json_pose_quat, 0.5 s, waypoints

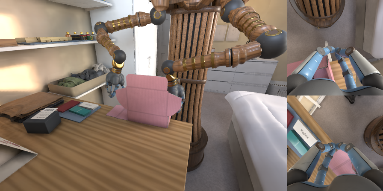R 480 -441 840, 2 -29 -96, -5 95 -29, 133, tips 0 -12 180, 10 2 179, 1 140 161, -12 0 180. L 439 12 798, -18 22 -96, -60 75 28, 131, tips 0 10 179, 13 0 181, 0 -141 160, -13 0 181. Base. Camera 1193 98 1235, -84 -35 -42, -38 93 -1
{"right": {"position": [0.480, -0.441, 0.840], "rotation": [0.004, -0.027, 0.989, -0.148], "gripper": 0.133, "thumb": [0.000, -0.012, 0.180], "index": [0.010, 0.002, 0.179], "middle": [0.001, 0.140, 0.161], "ring": [-0.012, 0.000, 0.180]}, "left": {"position": [0.439, 0.012, 0.798], "rotation": [0.047, 0.328, -0.934, -0.132], "gripper": 0.131, "thumb": [0.000, 0.010, 0.179], "index": [0.013, 0.000, 0.181], "middle": [0.000, -0.141, 0.160], "ring": [-0.013, 0.000, 0.181]}, "base": [0.000, 0.000, 0.000]}

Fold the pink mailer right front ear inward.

{"right": {"position": [0.494, -0.387, 0.839], "rotation": [-0.014, 0.084, 0.985, -0.147], "gripper": 0.129, "thumb": [0.000, -0.010, 0.179], "index": [0.010, 0.000, 0.179], "middle": [-0.003, 0.139, 0.161], "ring": [-0.010, 0.000, 0.179]}, "left": {"position": [0.438, 0.016, 0.789], "rotation": [0.063, 0.324, -0.927, -0.181], "gripper": 0.116, "index": [0.010, 0.000, 0.179], "middle": [0.001, -0.133, 0.165], "ring": [-0.010, 0.000, 0.179]}}
